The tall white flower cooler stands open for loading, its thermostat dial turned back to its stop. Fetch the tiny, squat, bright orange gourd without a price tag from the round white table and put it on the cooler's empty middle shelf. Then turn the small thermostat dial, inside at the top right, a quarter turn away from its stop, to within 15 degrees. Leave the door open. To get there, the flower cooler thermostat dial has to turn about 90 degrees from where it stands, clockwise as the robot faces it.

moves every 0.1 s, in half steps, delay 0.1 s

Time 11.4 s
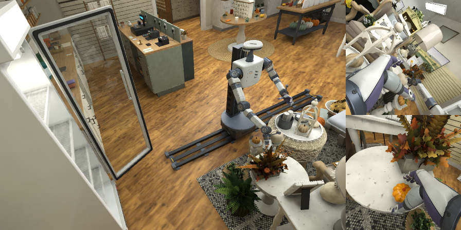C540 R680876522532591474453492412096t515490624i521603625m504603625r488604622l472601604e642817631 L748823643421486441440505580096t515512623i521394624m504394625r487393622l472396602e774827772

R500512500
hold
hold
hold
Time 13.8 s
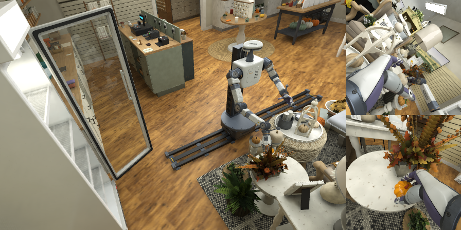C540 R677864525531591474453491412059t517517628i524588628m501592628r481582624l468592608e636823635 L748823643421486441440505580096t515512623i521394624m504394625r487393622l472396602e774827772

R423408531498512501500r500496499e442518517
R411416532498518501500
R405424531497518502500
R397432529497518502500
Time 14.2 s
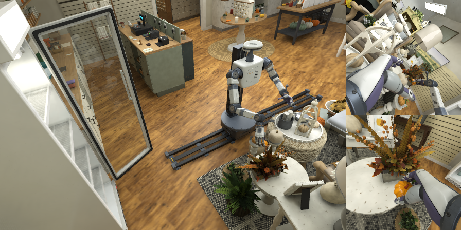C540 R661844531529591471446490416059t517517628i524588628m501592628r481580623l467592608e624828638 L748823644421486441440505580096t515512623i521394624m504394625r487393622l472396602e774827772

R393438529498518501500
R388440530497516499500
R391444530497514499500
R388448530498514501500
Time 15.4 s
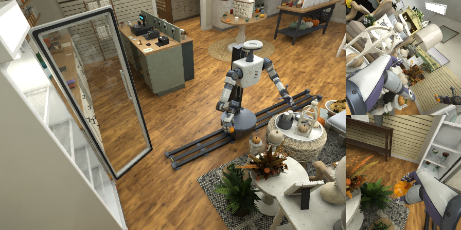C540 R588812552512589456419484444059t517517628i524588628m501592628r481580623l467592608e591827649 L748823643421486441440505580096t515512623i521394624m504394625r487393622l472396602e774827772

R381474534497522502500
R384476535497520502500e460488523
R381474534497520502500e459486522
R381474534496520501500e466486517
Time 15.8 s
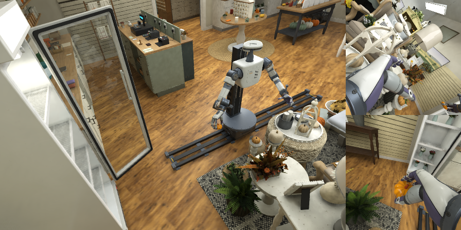C540 R563807559505588452412481457059t517517628i524588628m501592628r481580623l467592608e583825654 L748823643421486441440505580096t515512623i521394624m504394625r487393622l472396602e774827772

R383474533496520501500e470486512
R383476533497520502500e472482511
R381476534497522502500e472480509
R384474535497520502500e473478506
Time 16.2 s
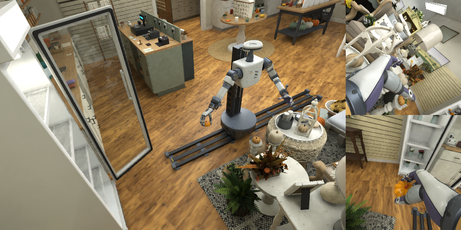C540 R539802565497586450407480471059t517517628i524588628m501592628r481580623l467592608e576822657 L748823643421486441440505580096t515512623i521394624m504394625r487393622l472396602e774827772

R390476533497520502500e473478503
R402478528497518502500e475478502
R420484524498514501500
R437486517498510501500
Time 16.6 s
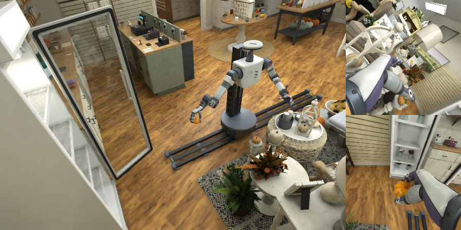C540 R519797571491585449404479482059t517517628i524588628m501592628r481580623l467592608e570818658 L748823644421486441440505580096t515512623i521394624m504394625r487393622l472396602e774827772

R454490513498508501500
R476494506
hold
R500500500501502502500
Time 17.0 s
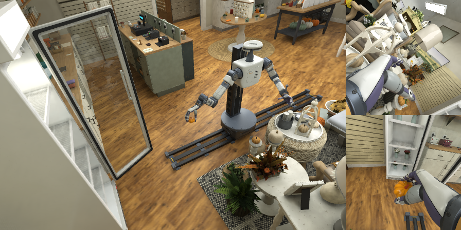C540 R508795574488585448403479488059t517517628i524588628m501592628r481580623l467592608e568815658 L748823644421486441440505580096t515512623i521394624m504394625r487393622l472396602e774827772

hold
hold
hold
B500497500
B500492500
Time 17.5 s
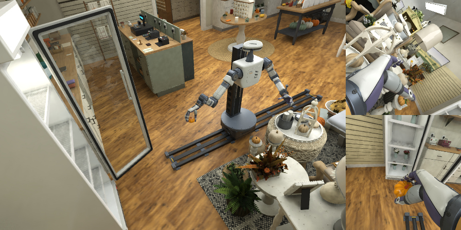C540 R508795574487585449403478488059t517517628i524588628m501592628r481580623l467592608e568815658 L748823643421486441440505580096t515512623i521394624m504394625r487393622l472396602e774827772

B500486499
R497502499 B500481499
B500475498
B500470498
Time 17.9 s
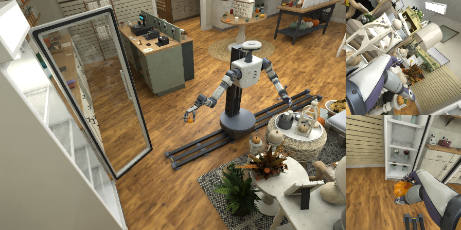C540 R504795572487585449403478489059t517517628i524588628m501592628r481580623l467592608e563815656 L744823641421486441440505580096t515512623i521394624m504394625r487393622l472396602e769827770

B500464498
B500459498
B500454498
B501450497
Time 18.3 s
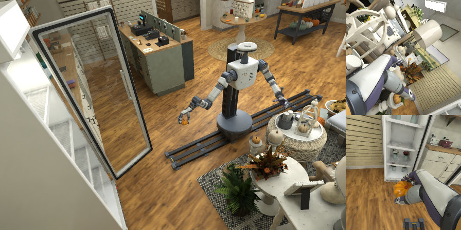C540 R490795567486585449403478489059t517517628i524588628m501592628r481580623l467592608e550815650 L730823635420486441440505580096t515512623i521394624m504394625r487393622l472396602e757827763

B501445497
B500442497
B500438497
B501436497
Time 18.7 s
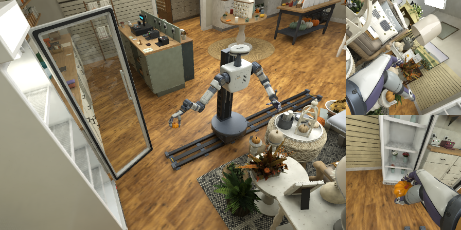C540 R468795559486585449403478490059t517517628i524588628m501592628r481580623l467592608e529815642 L709823625420486442441505581096t515512623i521394624m504394625r487393622l472396602e736827753

B502432496
B502429496
B501427496
B502426496
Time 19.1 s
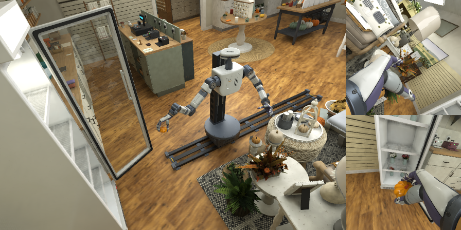C540 R441795549485585449403478491059t517517628i524588628m501592628r481580623l467592608e503815631 L683823612419486443442505581096t515512623i521394624m504394625r487393622l472396602e711827740

B503424496
B502422496
B502422496
B503422495
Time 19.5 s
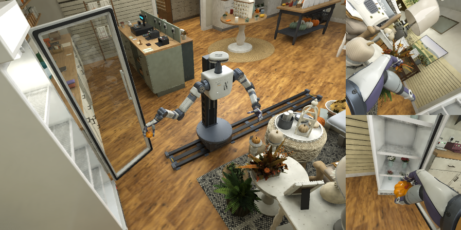C540 R411795538485585450403478492059t517517628i524588628m501592628r481580623l467592608e473815619 L653823598418486444443505582096t515512623i521394624m504394625r487393622l472396602e683827726

B503424496
B503425496
B504426496
B504426496
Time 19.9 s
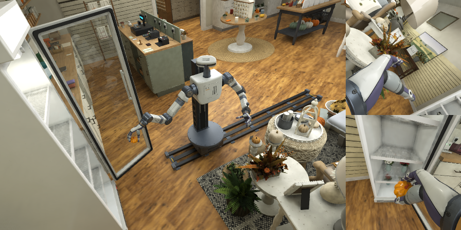C540 R379795526484585450403478493059t517517628i524588628m501592628r481580623l467592608e443815607 L622823584418486445444505583096t515512623i521394624m504394625r487393622l472396602e654827711

B504428496
B504432496
B504434496
B504437497
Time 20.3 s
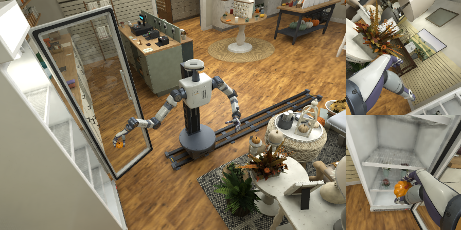C540 R353796517484585450403478494059t517517628i524588628m501592628r481580623l467592608e415815595 L597823572417486446445505583096t515512623i521394624m504394625r487393622l472396602e627827697

B503441497
B503445497
B504450497
B504453498
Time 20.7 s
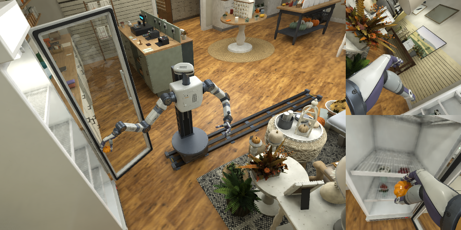C540 R328795508483585450403478495059t517517628i524588628m501592628r481580623l467592608e391815586 L573823560417486447445505584096t515512623i521394624m504394625r487393622l472396602e605827686

B503458498
B502463498
B502469498
B502482498
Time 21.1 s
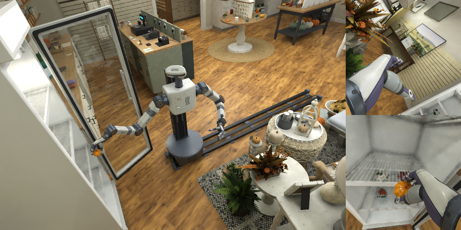C540 R310796501483585450402478496059t517517628i524588628m501592628r481580623l467592608e374815579 L555823552416486447446505584096t515512623i521394624m504394625r487393622l472396602e589827677

hold
hold
R505492504498500501500
hold
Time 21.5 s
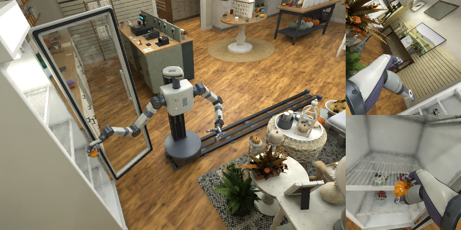C540 R303796499483585450402478496059t517517628i524588628m501592628r481580623l467592608e370815577 L548823548416486447446505584096t515512623i521394624m504394625r487393622l472396602e585827675

hold
hold
hold
hold
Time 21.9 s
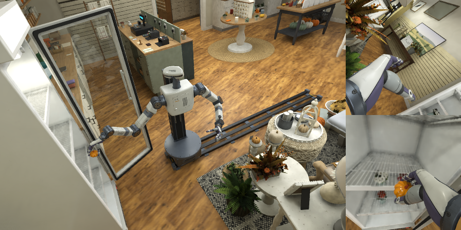C540 R304795499483585450402478496059t517517628i524588628m501592628r481580623l467592608e370815578 L549823549416486447446505584096t515512623i521394624m504394625r487393622l472396602e585827675

hold
R483502489
R467502479498502501500
R452504467498502504500
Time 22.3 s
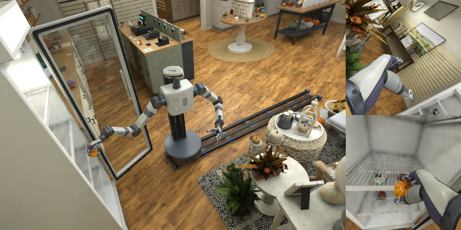C540 R304795499483585450403478496059t517517628i524588628m501592628r481580623l467592608e370814577 L549823549416486447446505584096t515512623i521394624m504394625r487393622l472396602e585827675

R443508461498502504500
R434508454496502505500
R427508450
R427510450496502505500
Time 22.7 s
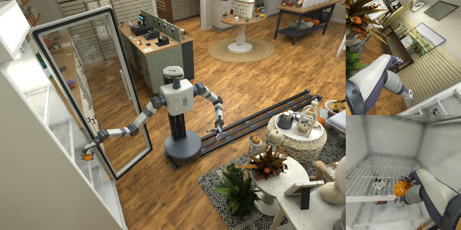C540 R291797490480583449403476498059t517517628i524588628m501592628r481580623l467592608e367807573 L549823549416486447446505584096t515512623i521394624m504394625r487393622l472396602e585827675

R431512452496504505500
R441520460
R450526468497502502500
R463532476
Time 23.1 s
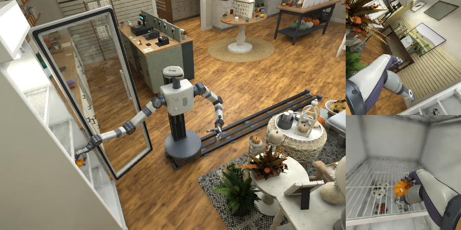C540 R277800481478582448404474500059t517517628i524588628m501592628r481580623l467592608e363794566 L549823549416486447446505584096t515512623i521394624m504394625r487393622l472396602e585827675

R474534481
R482530488
R487522492
R492514495
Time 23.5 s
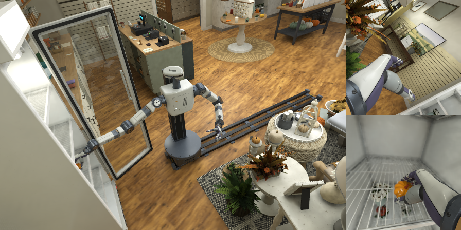C540 R271806477477582447404473501059t517517628i524588628m501592628r481580623l467592608e364786561 L549823549416486447446505584096t515512623i521394624m504394625r487393622l472396602e585827675

R498508497
hold
hold
R500500500
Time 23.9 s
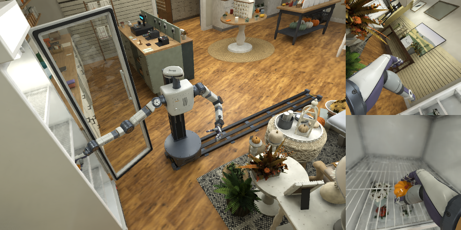C540 R270808476477581447404473501059t517517628i524588628m501592628r481580623l467592608e364784560 L549823549416486447446505584096t515512623i521394624m504394625r487393622l472396602e585827675

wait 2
R500504500
R500508500
R500512500
R500498500
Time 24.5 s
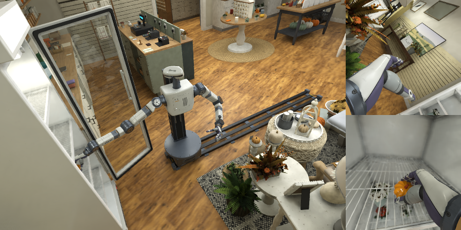C540 R270809476477581446404473501058t517517628i524589628m501592628r481580623l467592608e364784560 L549823549416486447446505584096t515512623i521394624m504394625r487393622l472396602e585827675

Rr500497500
Rr500496500
Rr500495499
Rr500494499
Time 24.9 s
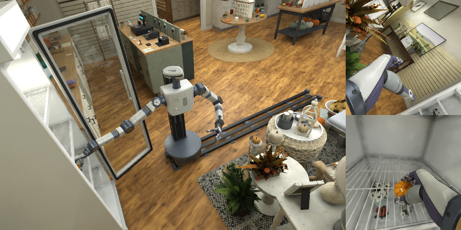C540 R270809476477581447404473501058t517517628i524589628m501592628r480579623l467592609e364784560 L549823549416486447446505584096t515512623i521394624m504394625r487393622l472396602e585827675

R500500500
Rt497498500i499496501m500509499r499509500l504505498
Rt497502500r500509500
Rt498503500i499496501m500509499r502509500l504506498
